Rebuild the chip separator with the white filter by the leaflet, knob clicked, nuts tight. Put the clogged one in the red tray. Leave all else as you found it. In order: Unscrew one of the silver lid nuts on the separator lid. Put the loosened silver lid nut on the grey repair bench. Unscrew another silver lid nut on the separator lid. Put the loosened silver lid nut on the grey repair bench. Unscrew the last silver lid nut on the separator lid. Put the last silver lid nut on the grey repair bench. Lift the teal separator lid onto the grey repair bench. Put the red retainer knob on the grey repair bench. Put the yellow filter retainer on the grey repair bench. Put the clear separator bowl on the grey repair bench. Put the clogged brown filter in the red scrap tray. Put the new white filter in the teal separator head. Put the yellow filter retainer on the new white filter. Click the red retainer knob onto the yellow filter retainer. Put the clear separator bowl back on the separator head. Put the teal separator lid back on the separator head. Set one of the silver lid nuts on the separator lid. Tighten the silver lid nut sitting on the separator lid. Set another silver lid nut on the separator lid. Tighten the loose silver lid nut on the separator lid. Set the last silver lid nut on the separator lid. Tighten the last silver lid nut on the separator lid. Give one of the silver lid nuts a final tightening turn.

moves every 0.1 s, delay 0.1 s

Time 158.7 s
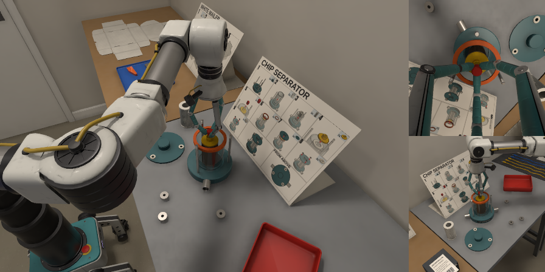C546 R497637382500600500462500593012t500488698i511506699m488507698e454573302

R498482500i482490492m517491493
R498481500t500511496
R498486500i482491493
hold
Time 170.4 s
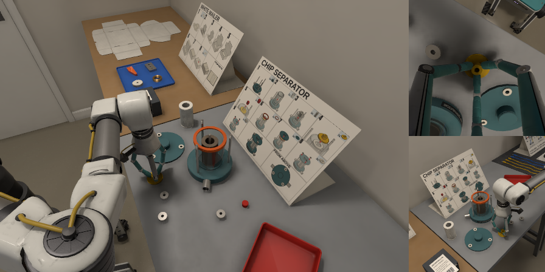C546 R451676370500600500462500592016t500485698i513507699m488507699e448592279

Rt500513496i483489493m516490493
Rt500504499i494496498m506497498
Rt500499500i501500500m499500500
Rt500499500i501501500m499501500
Rt500498500i501501500m499501500
Rt500498500i501501500m498501500
Rt500495500i504502500m494503500
Ri504503500m492504500
Rt500497501m492504501
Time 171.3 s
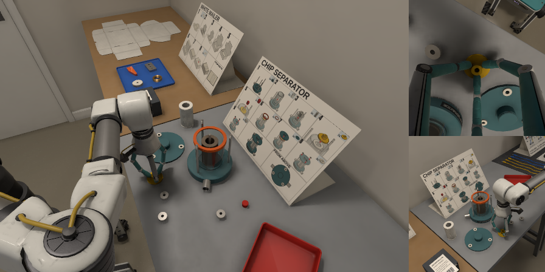C546 R451676370500600500462500593026t500480699i517510699m483510699e448592279

Rt500498501i502501501
Rm496502501
hold
Ri501500500m498501500
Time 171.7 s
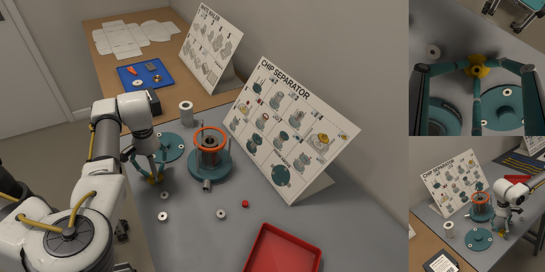C546 R451676370500600500462500592035t500477700i519511699m476513700e448592279

Ri501501500m502499500
Rm503498500
hold
Rm502499500
hold
R498498500t500497500i504502501m499501500
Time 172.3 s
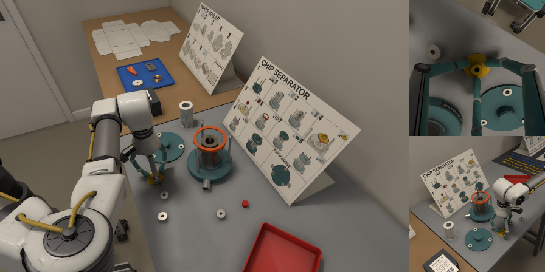C546 R451676370500600500462500593034t500477700i520512699m478512700e448592279

R498490500t500491500i509505501m494504500
R498478500t500486500i515509500m489507500
R499460501t500484500i516509500m486508500
R499444501t500484500i514508500m485508500
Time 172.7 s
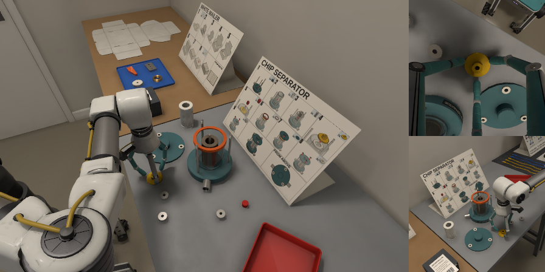C546 R451671369500600500462500593063t500462700i534520700m468519700e448590279

R499433500t500483500i513507500m485509500e500468495
R499428500t500483500i513508500m485509500e500464496
R499426501t500483500i514508500m485509500e500463499
R501427502t500487500i512507500m488507500e500465501
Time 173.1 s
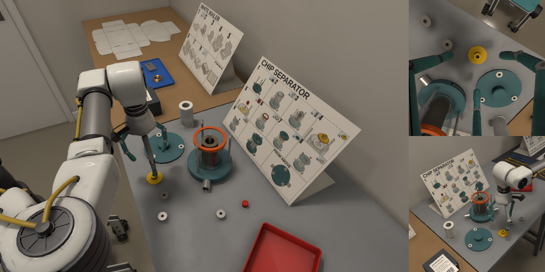C546 R451650369501600500462500593106t500440700i551530700m449530700e449579278

R514435505i507504499e501471506
R529448509m497502499e503477510
R546466514e505486516
R559481518
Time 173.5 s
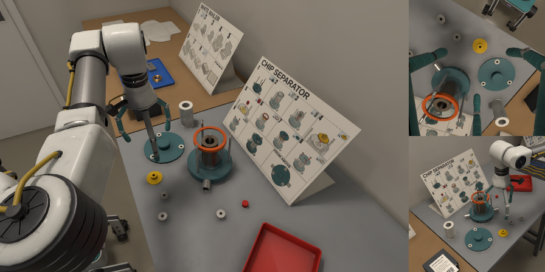C546 R458632372500600500462500592121t500433700i558534699m442534699e449571282

R566491520
R569497520
R569499520
R567500518e507501536
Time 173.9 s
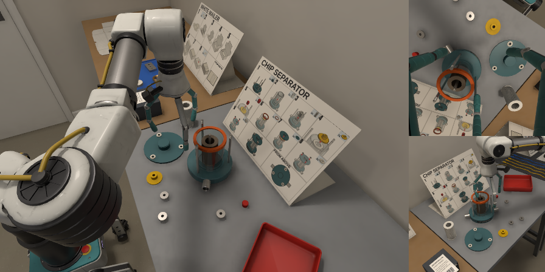C546 R480630378499600500462500592121t500433700i558534699m442534699e452571292

R556503516e505500532
R544506512
R527506508
hold
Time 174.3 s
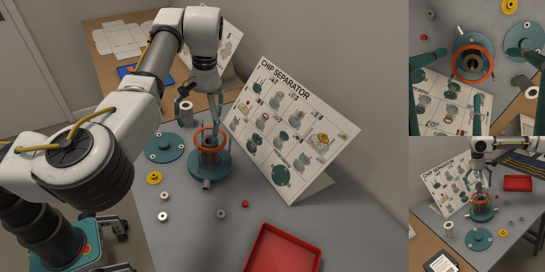C546 R496632382499600499462500592121t500433700i558534699m442534699e454571301

hold
hold
hold
R499509500
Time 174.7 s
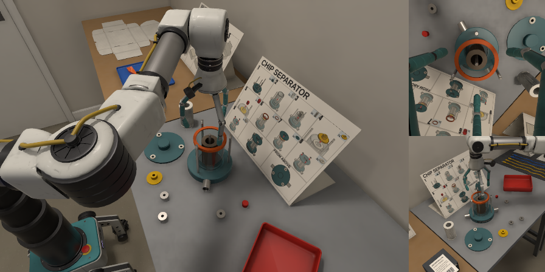C546 R497632382500600500462500592121t500433700i558534699m442534699e454571302

R500519500
R500532500
R500538501
R499537500500501500500
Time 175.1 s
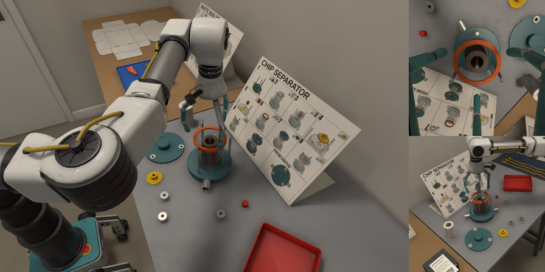C546 R498642382500600500462500593121t500433700i558534699m442534699e454575302

R498531501
R498524500
R498518501
R498511500
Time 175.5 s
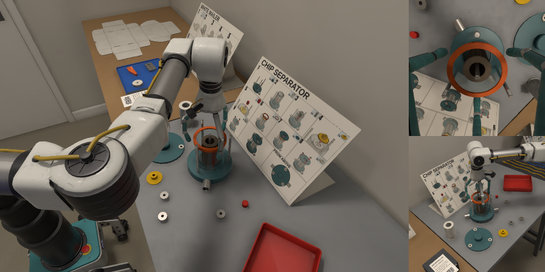C546 R497650382500600500463500593121t500433700i558534699m442534699e454580301

hold
hold
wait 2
Rt500505499i495497500m505497500
Rt500510499i490494500m510494500
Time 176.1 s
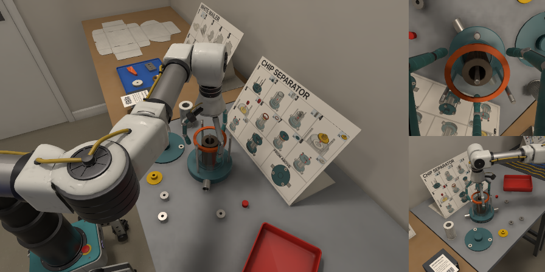C546 R497651382500600500463500593121t500433700i558534699m442534699e454581301

Rt500512500i489494500m511493500
Rt500512500i489494500m511494500
Rt500513500i485492500m514491500
Rt500501500i500499500m501499500
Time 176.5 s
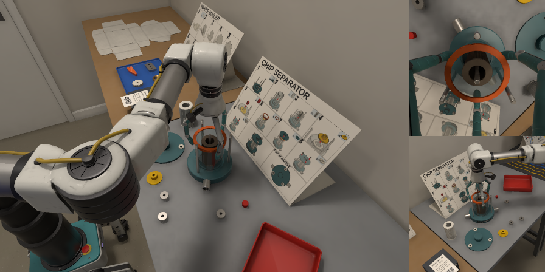C546 R497651382500600500463500593093t500447699i546527699m454527699e454581301

Rt500514499i482489498m518490498
Rt500531495i461477492m539478492
Rt500546489i444468482m555468482
Rt500540491i450471485m549471485
R499497501t500533494i458474489m542474489
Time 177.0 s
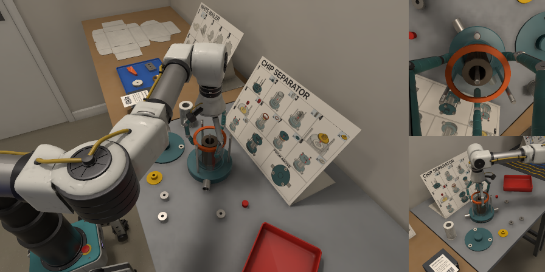C546 R497651382500600500463500593088t500451698i544527699m456527699e454581301

R499493501t500525497i466478493m534478493
R499486501t500520498i472482495m528482495
R498478501t500517498i476484496m524484496e500488501
R498465500t500516499i477486497m522486497
R498449500t500517499
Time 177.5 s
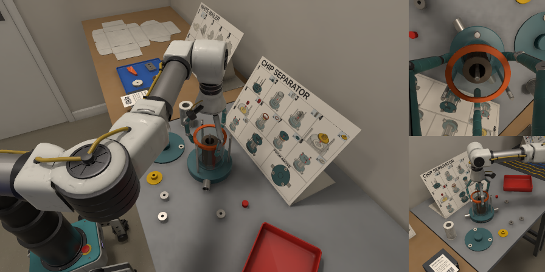C546 R498647382500600500463500593090t500449699i545527699m456526699e454578301

R498436500t500519498i474484496m525484496
R498427501t500521498i473484496m527484496
R498429501i472483495m527484495e497467508
R498436501e496468508
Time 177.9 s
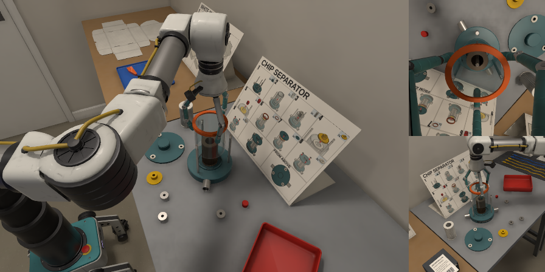C546 R498629382500600500463500593090t500449699i545526699m456526699e453569303

R498451501i473484496e497476508
R497470501
R498484500
hold
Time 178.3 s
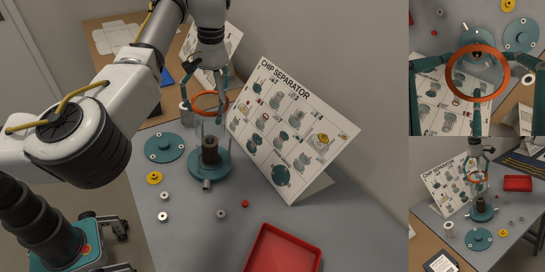C546 R497614382500600500463500593090t500449699i545526699m456526699e453562305

hold
hold
hold
R492496485
R486494468
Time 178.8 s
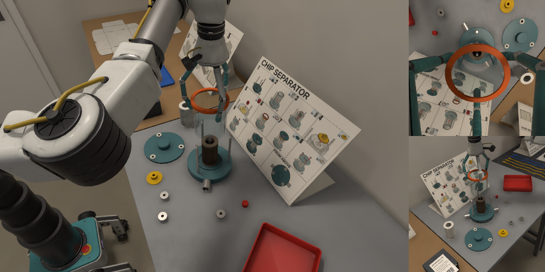C546 R497614382500600500463500593090t500449699i545526699m456526699e453562304

R479494448
R475495436
R472498431
R472502430e478508429
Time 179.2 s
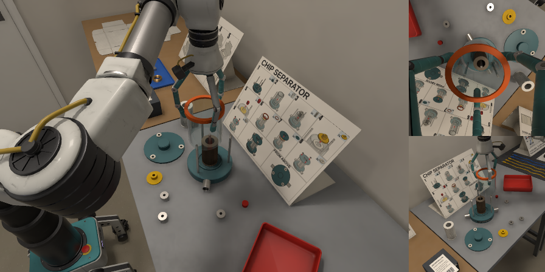C546 R491612364501600500463500593090t500449699i545526699m456526699e450564285

R473515435
R476529442
R480548456
R486561469
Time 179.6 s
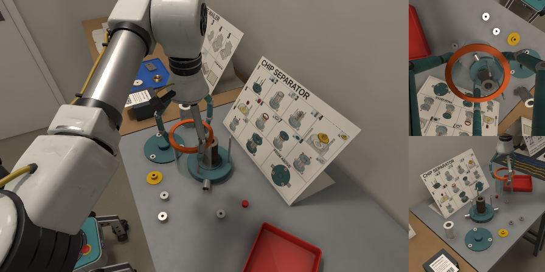C546 R484618346501600500463500593089t500449699i545526699m456526699e442569265

R490569480
R493571488e490526481
R495567493e492522486
R497560497
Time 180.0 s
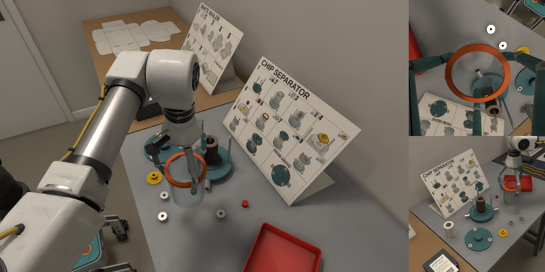C546 R481640339500600500463500593089t500449699i545526699m456526699e439577259

R498547499
R498536501
R498524501
R498516501
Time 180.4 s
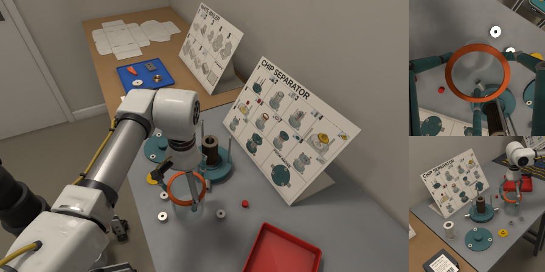C546 R481655339500600500463500593089t500449699i545526699m456526699e438582258

R498509501
hold
hold
hold
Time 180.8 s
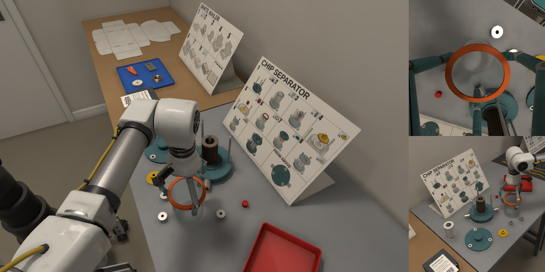C546 R481659339500600500463500593089t500449699i545526699m456526699e438583258

Rt500515499i480488498m519488498
Rt500505500i493496500m507496500
Rt500499500i501500500m499500500
Rt500499500i501501500m499501500
Rt500499500i501501500m499501500
Rt500498500i502501500m498501500
Rt500494500i505503500m495503500
Rt500489500i509505500m491505500
Rt500488500i510506500m489506500
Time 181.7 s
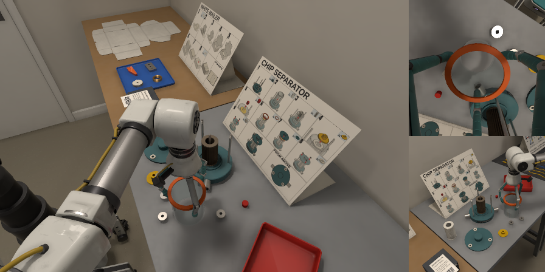C546 R481659339500600500463500593102t500443699i550529700m451529699e438583258

Ri506503500
hold
Ri501500500
R499497500
R499488500
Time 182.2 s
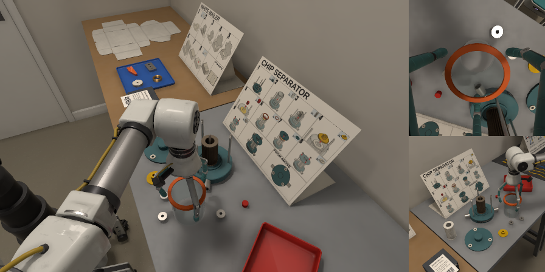C546 R481659339500600500463500593121t500433699i558533700m442534700e438583258

R499476500
R499457501
R498443502
R501433509e505476508
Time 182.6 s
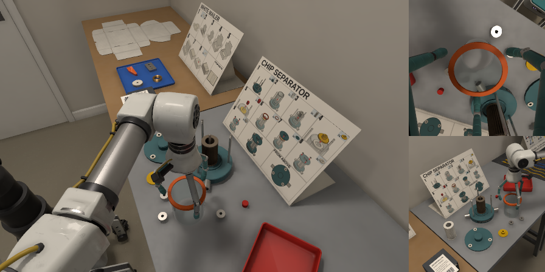C546 R481651339500600500463500593122t500433699i558533700m442534700e438580258

R505435519
R512450537
R518469554
R522485566
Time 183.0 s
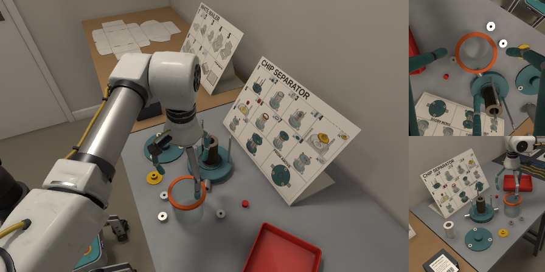C546 R484633345500600500463500593122t500433699i558533700m442534699e444573267

R525493572
R525497573e522494569
R524500570
R520503560
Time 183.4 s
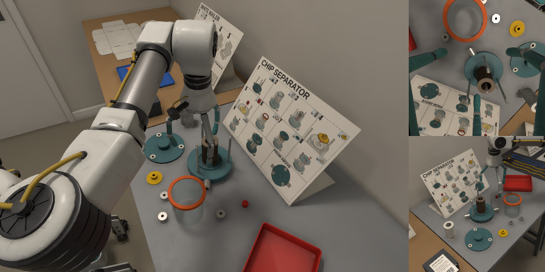C546 R492630367499600499463500593122t500433699i558533700m442534699e452571290

R515506547
R509506529
hold
hold
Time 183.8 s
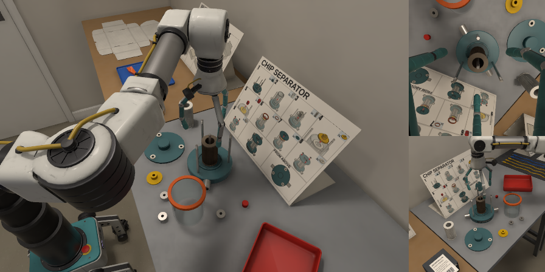C546 R497632382499600499463500593122t500433699i558533700m442534699e454571302

hold
hold
R499508501t500504501i498499500m502498500
R498518501t500510501i493496500m507496500
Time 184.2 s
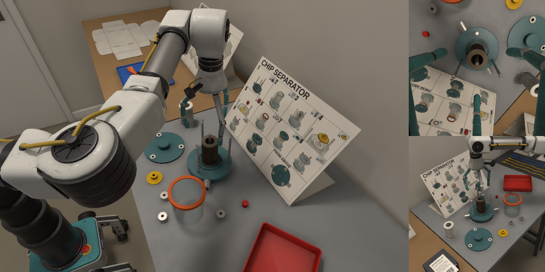C546 R498633382500600500463500593121t500433699i558533700m442534699e454572302

R498529501t500513500i490494500m510494500
R498535501t500511500i490494500m511494500
R498534500t500511500i490494500m510494500
R498530501t500512500i490494500m510494500
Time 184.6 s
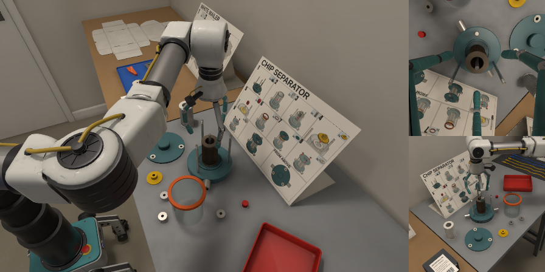C546 R497641382500600500463500593095t500447700i547527700m453527699e454577302

R499522500t500501500i498499500m502499500
R499517501t500512498i484491498m516491498
R499510500t500503500i498499500m502499500
Rt500505500i494497500m506496500e500500498
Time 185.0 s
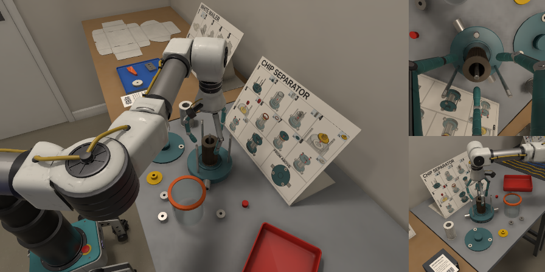C546 R497649382500600500463500593067t500459699i535520699m466520699e454580301

R498501500t500497501i504502501m496502501
Ri501501500
hold
hold
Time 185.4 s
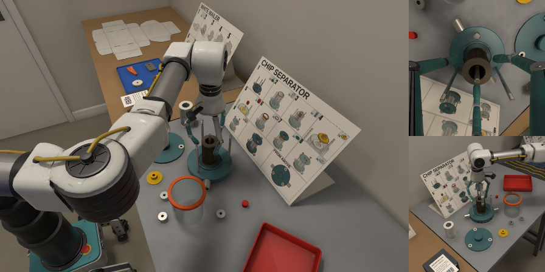C546 R497650382500600500463500593071t500458700i536521699m464521699e454579301

Rt500503500i498499500m503499500
Rt500509500i493496500m508496500
Rt500504499i495497499m505497499
Rt500518496i477486494m523487494
